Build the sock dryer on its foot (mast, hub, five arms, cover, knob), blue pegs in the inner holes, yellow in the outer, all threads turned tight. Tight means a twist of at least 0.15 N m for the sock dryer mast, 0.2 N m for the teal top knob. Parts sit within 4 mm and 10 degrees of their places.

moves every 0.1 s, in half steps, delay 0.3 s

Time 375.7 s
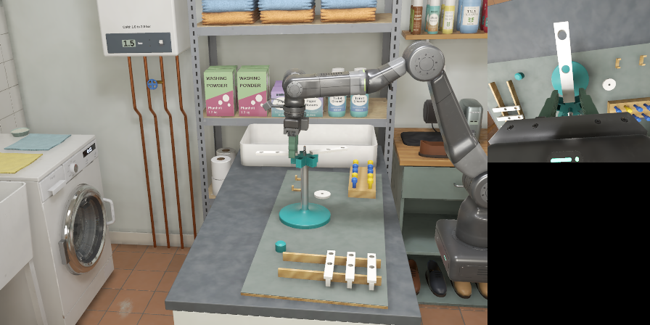C521 R534654648497600500525501597040e624578624

R513444426500528500500
R516468396500538500500
R517494384499544498500
R517516379499548498500
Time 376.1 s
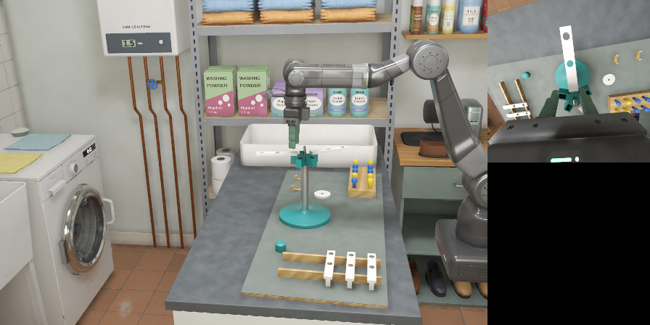C521 R535644643497600500531501595040e626577623

R518530381499550498500
R518546388500550500500
R517558393498548501500
R517566398497548499500
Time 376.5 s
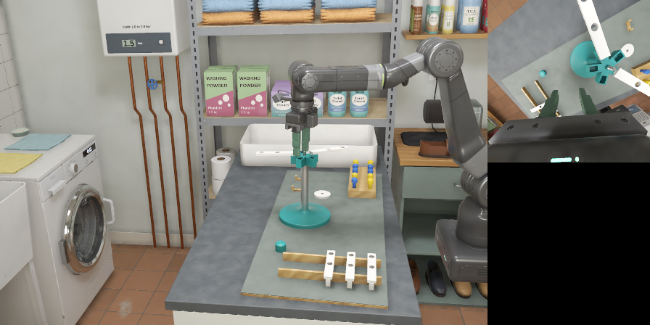C521 R538644619498600501561500579040e631574614

R517568398497548499500
R515568399497548499500
R515568399498548501500
R516568401498548501500
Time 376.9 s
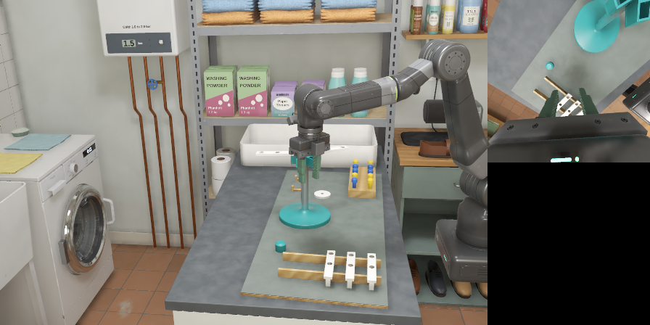C521 R541657595499600501585500553040e632575606

R516568401497548499500
R515568399497548499500
R515568399498546501500
R515570406498544501500
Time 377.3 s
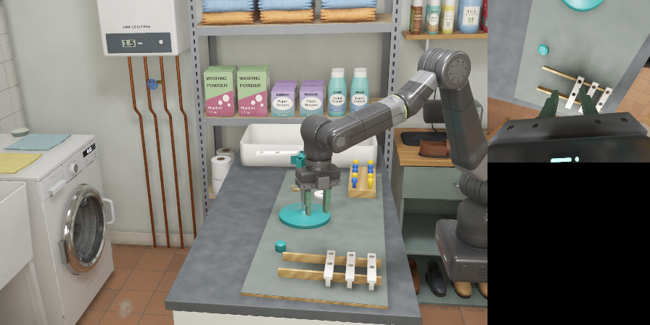C521 R544672573499600501598501519040e629578596

R515568421497538499500
R508560453497524499500
R506548482498510501500
R503526498
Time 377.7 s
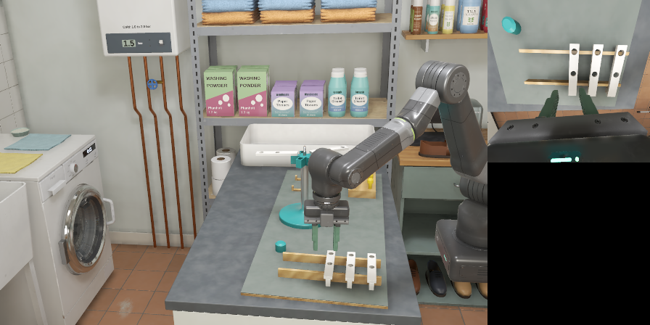C521 R547686555500600501599500490040e624584584

hold
R501498502500500500500
hold
R501500502
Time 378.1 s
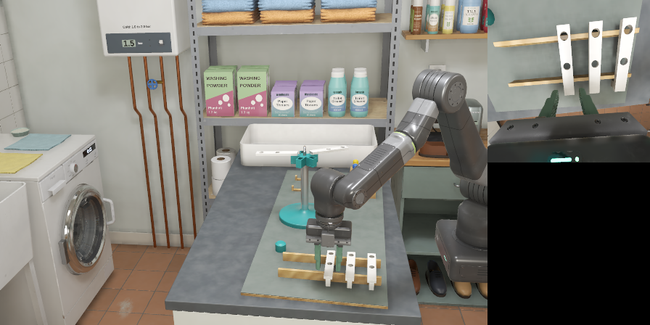C521 R548696548500600500598500479040e621589579

R502512503
R505524504
R505528504
R504526502
R501516502
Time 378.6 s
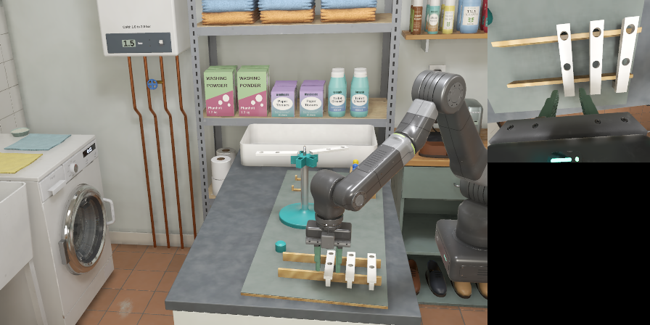C521 R548698548500600500598500479040e620589579

hold
hold
hold
hold
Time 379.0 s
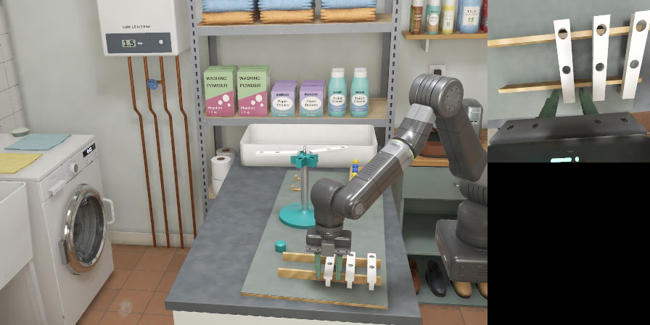C521 R548703548500600500598500479040e618591578

hold
R502496503
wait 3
R503498501500500500460
hold
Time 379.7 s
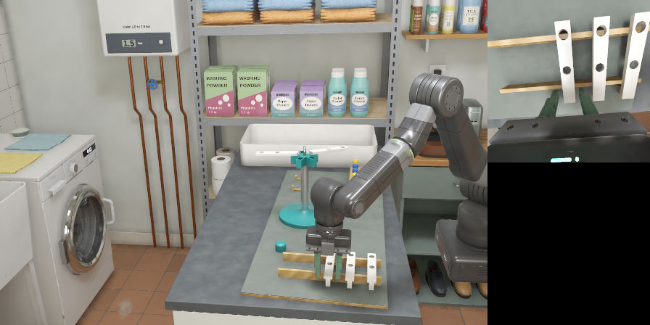C521 R548703548500600500598500479040e618591578

hold
R502500503
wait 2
R503494501
R503472501
R502442503498496501500
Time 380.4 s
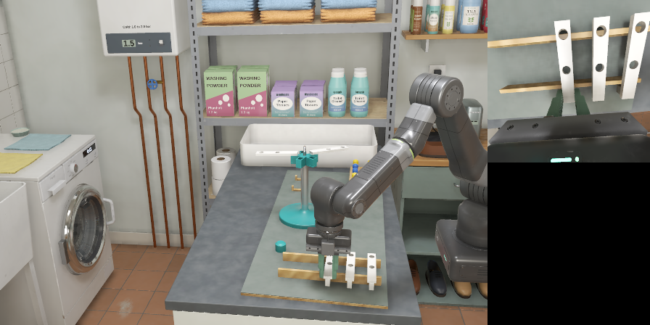C521 R548703549500600500598500479021e618591578

R502414518498480501500
R503400536500458500500
R503412555502430499500
R502432572502408499500
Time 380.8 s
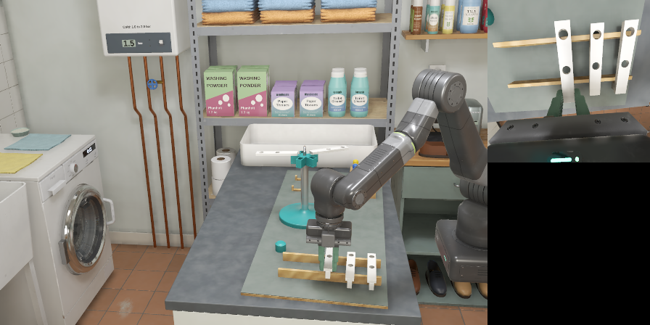C521 R548697549500600500598500480021e621589579

R502446579500398500500
R503450581500396500500
R503452578503396501500
R503454578503396501500
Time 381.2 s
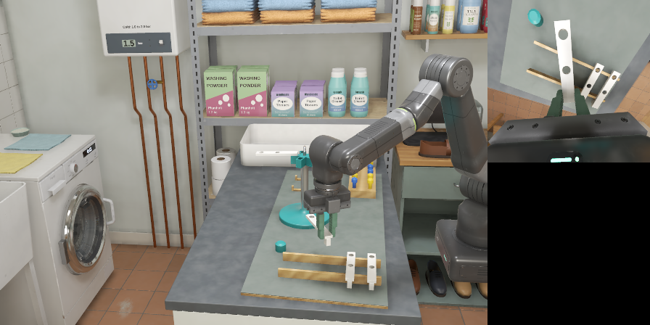C521 R548678561500600500593500536021e627581588

R503454578500396500500
R503454581500396500500
R503454581500396500500
R503456581503396501500
